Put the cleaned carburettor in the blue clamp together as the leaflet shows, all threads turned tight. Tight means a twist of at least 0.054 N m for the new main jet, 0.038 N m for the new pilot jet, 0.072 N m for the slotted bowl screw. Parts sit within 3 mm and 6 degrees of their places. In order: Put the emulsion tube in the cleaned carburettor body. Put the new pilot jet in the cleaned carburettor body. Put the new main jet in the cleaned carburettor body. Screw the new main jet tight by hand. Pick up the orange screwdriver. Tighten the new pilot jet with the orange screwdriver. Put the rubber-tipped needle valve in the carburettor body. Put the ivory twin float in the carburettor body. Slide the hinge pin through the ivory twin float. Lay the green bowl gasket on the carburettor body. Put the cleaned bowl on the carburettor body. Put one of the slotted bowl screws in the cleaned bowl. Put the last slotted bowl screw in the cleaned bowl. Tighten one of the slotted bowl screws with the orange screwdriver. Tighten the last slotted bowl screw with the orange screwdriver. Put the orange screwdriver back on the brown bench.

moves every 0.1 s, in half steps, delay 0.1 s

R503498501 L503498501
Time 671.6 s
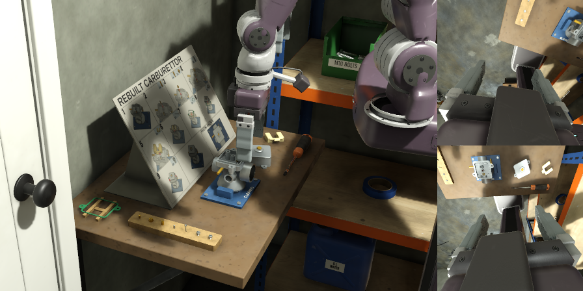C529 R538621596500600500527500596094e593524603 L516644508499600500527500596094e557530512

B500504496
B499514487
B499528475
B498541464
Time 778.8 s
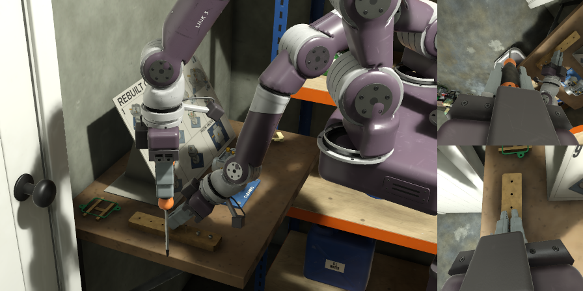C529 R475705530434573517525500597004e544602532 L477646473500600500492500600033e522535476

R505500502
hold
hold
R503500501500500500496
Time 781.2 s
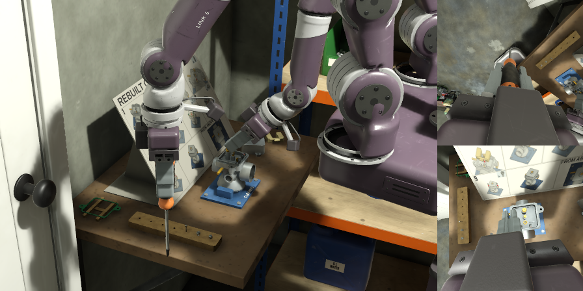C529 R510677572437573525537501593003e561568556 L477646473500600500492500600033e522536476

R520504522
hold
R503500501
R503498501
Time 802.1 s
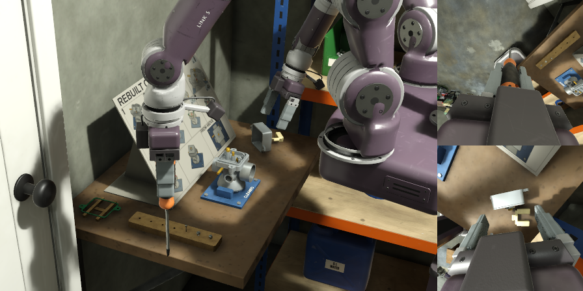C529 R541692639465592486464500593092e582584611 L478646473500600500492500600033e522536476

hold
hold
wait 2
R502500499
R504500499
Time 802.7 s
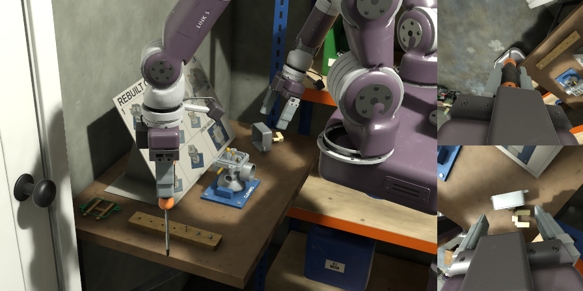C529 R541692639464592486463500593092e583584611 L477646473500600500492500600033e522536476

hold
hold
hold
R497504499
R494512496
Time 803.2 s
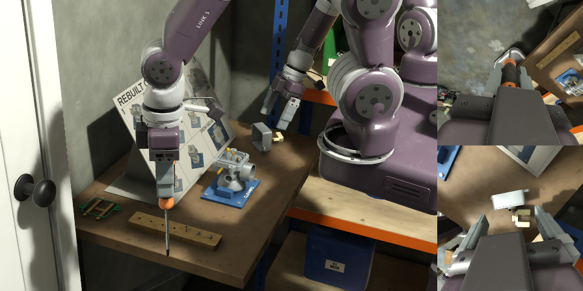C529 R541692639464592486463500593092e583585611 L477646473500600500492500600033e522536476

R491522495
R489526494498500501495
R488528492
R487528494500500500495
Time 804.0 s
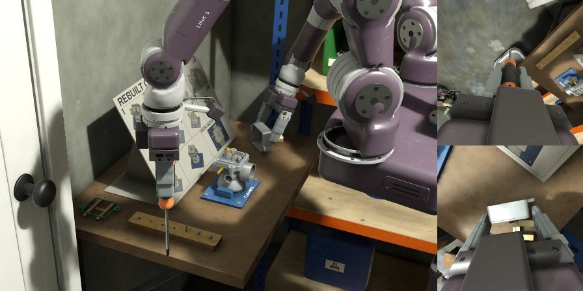C529 R536703637464592485463501593082e579594611 L477646473500600500492500600033e522536476

hold
R502500499501500502497
R502498499500500500495
R502498499500500500495
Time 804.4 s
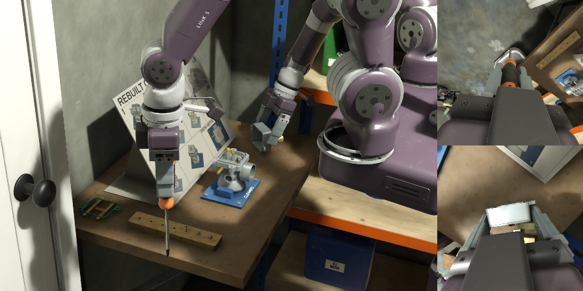C529 R536704637463592485463500593079e579595611 L477646473500600500492500600033e522536476

hold
R502498499500500500495
hold
R502498499500500500495
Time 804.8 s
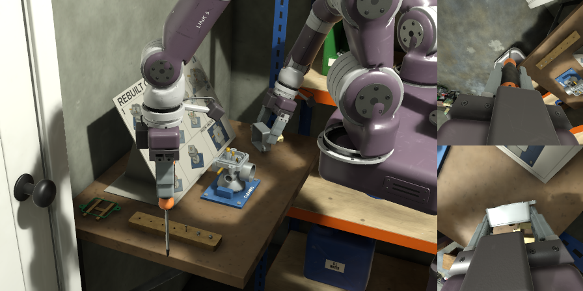C529 R536704637463592485463501593071e579595611 L477646473500600500492500600033e522536476

hold
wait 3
R502490499
R502478499502500499500
R503466501508500493500
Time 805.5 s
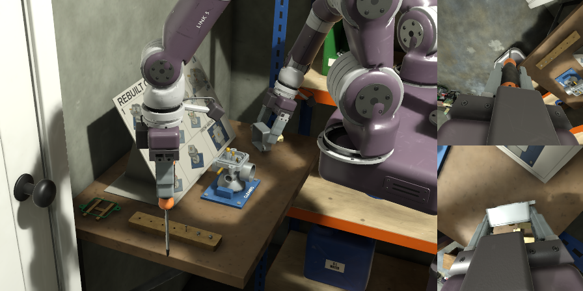C529 R536703637463592485463501593070e579595611 L477646473500600500492500600033e522536476

R505458502515500483500
R506460500521500477500
R506466498523498476500
R506472498518494480505
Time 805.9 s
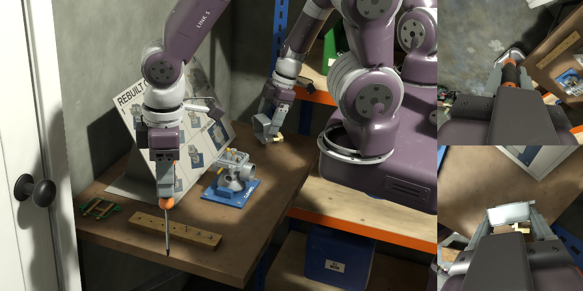C529 R537696637474596495463495593069e576584608 L477646473500600500492500600033e522536476

R504478494513492484500
R502476488506484489500
R501472476503472490500
R504466462501454491500
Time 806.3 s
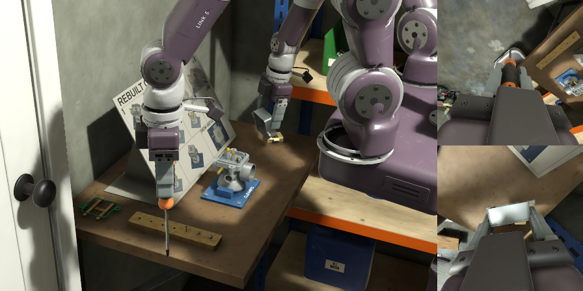C529 R537691635486599504456491589069e571576604 L477646473500600500492500600033e522536476

R503466454501440493500
R503476458506442493500
R503488469516448496500
R501496471524442506500
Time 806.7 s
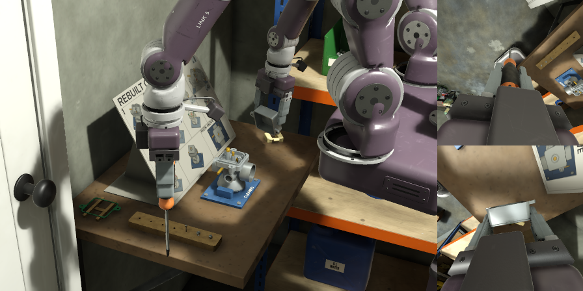C529 R538684626492600504421491561069e570569597 L477646473500600500492500600033e522536476

R500502468527430513500
R501506470532428515500e518500465 Le500498500
R500510472536432516500e516508470
R497510477539442512500e505514474
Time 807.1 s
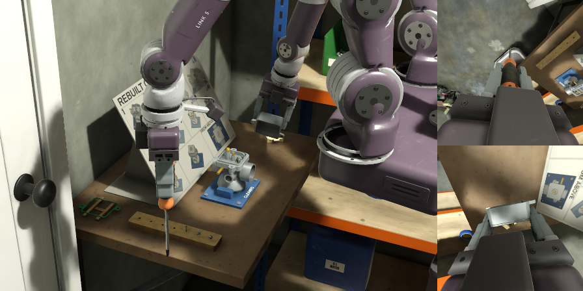C529 R537685620480596517404477516069e573567591 L477646473500600500492500600033e522535476

R500510483543452506500
R502514484549452504500
R501518480554450506500
R500520483561458506500e464568476
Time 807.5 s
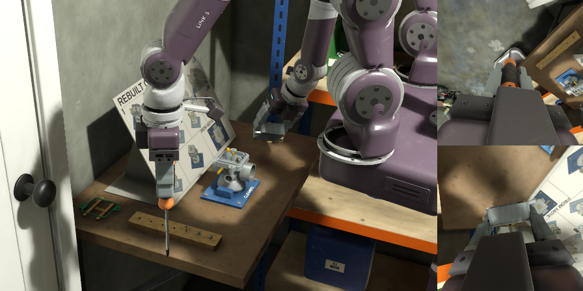C529 R537689615461583539411476462069e571575584 L477646473500600500492500600033e522535476

R502524488562474505500e446586468 Le503500501
R503528497559496507500
R504528505553516509500
R509530505543528511500
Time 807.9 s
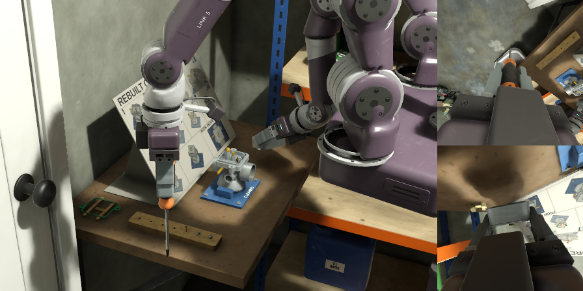C529 R536694614452562562418493443069e563590578 L477646473500600500492500600033e522536476

R510532504532530511500
R507530501518520508500
R504528500507508506500
R503524501
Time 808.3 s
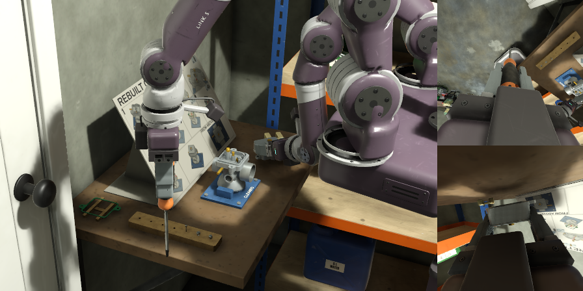C529 R538701614462541583409500459069e558609566 L477646473500600500492500600033e522536476

R503518501
R502508499
hold
hold
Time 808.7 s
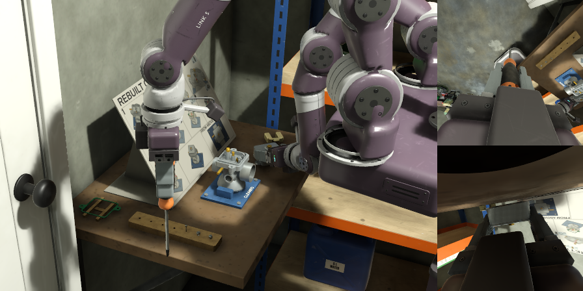C529 R538705614462540584409499459069e558614565 L477646473500600500492500600033e522536476

hold
R503504501
R503512501
R502512499
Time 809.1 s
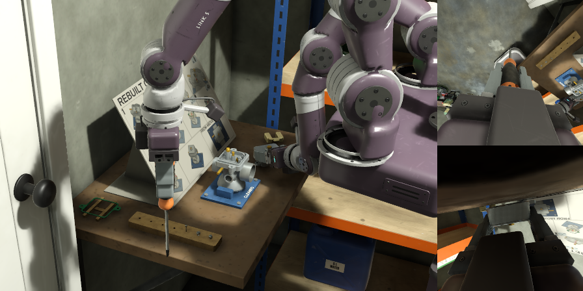C529 R538706614462540584409499459069e558614565 L477646473500600500492500600033e522536476

R502508499
hold
hold
hold
R503502501499500498520
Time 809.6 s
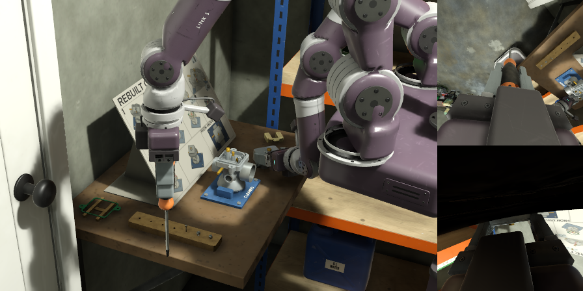C529 R538707614462539584409499459069e558617565 L477646473500600500492500600033e522536476

hold
hold
hold
hold
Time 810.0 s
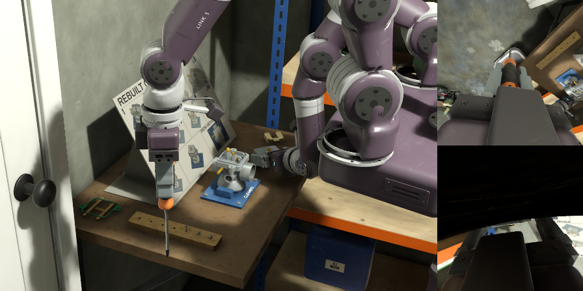C529 R538708614463540584409500459089e558617565 L477646473500600500492500600033e522536476

hold
R502488499
R502476499
R503466501498498501500
R500458504493494499500
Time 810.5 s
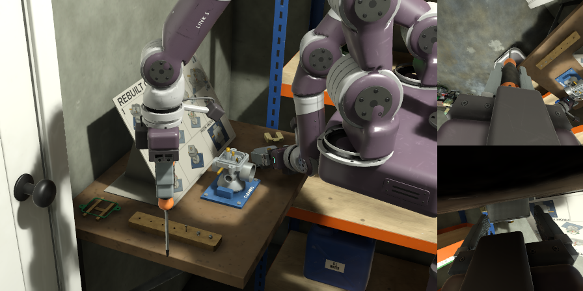C529 R538704614462540584409500459089e557612566 L477646473500600500492500600033e522536476

R499454509483486494500
R498454512470478490500
R499460513459480489500
R501468514449488490482
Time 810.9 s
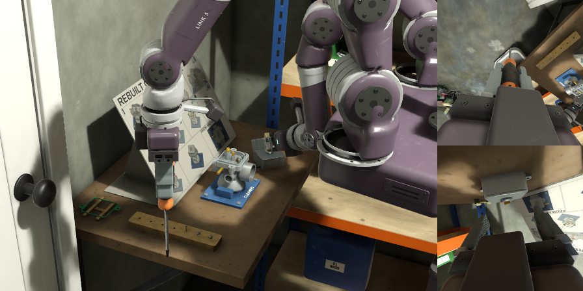C529 R537695616456556570414496448089e562591578 L477646473500600500492500600033e522536476

R503474518442504495500
R506482521438522495500
R507488519436532496500
R507492517438538495500
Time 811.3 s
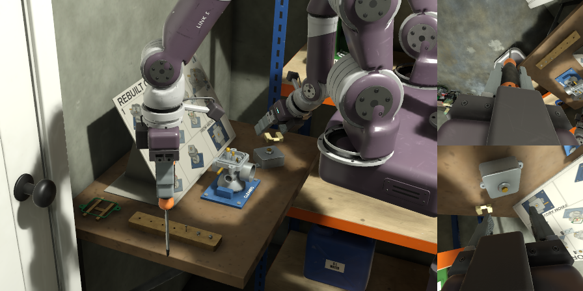C529 R538689620462582542411478461071e570573590 L477646473500600500492500600033e522536476

R510494520446550489500
R513494521455562484500
R510496520460570486500
R510498520465576488500
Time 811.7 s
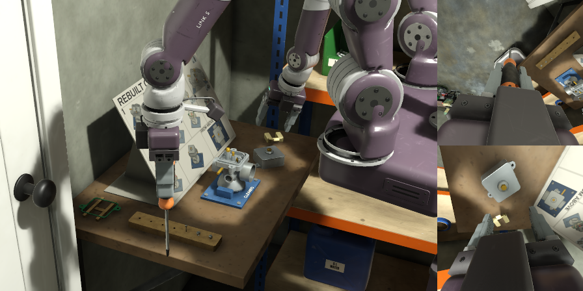C529 R540688624478595520403477501071e571569595 L477646473500600500492500600033e522536476

R510500520474580489500
R510500520478584489500
R509500518484586493500
R507502519489588494500
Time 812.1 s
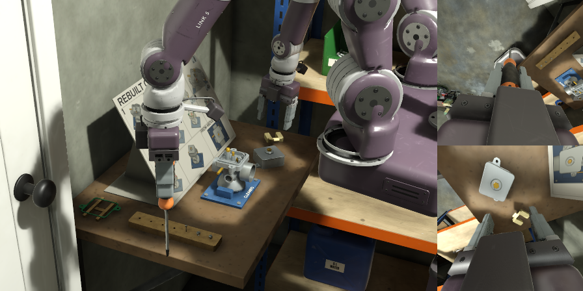C529 R542688628495600505427493568071e568570603 L477646473500600500492500600033e522536476

R507504519491588495500
R507504517495588498500
R507504517497590499500
R507504517499590498500
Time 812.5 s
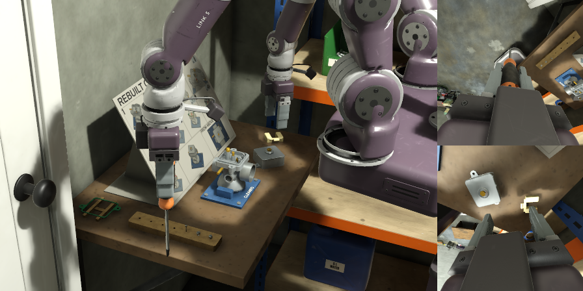C529 R543689632500600501478499598071e568573606 L477646473500600500492500600033e522536476

R507506517500590500500
R507506517501590502500
R507508517500590500500
R506510519500590500500
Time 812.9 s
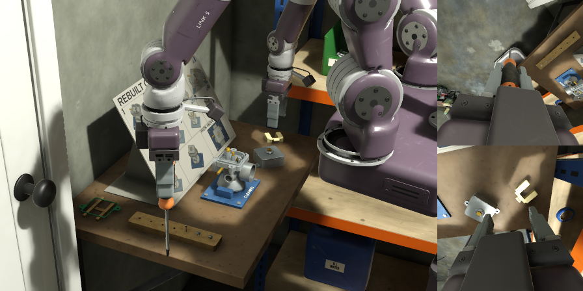C529 R544691636500600500553500585071e569576609 L477646473500600500492500600033e522536476

R506514521502590499500
R506518526502588499500
R504530531500568500500
R501540534500544500500
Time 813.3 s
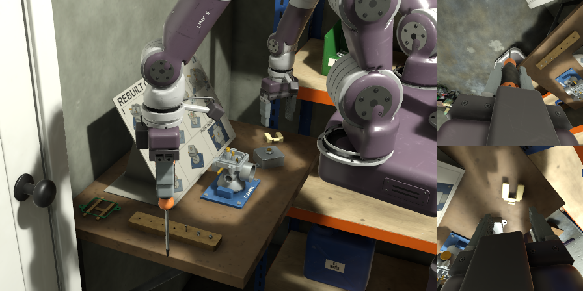C529 R545695642500600500594500534071e569582613 L477646473500600500492500600033e522536476

R500536528501522502500
R501526519
R499512509
R500502500502498499500
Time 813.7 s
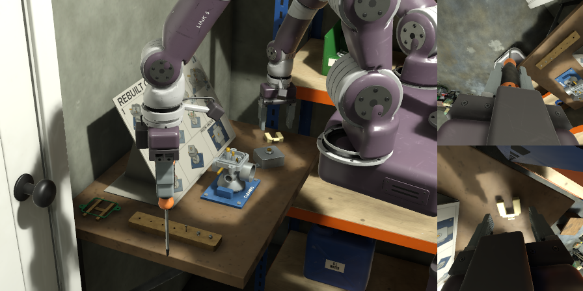C529 R545702647500600499598501519071e569588616 L477646473500600500492500600033e522536476

hold
hold
R502500499
hold
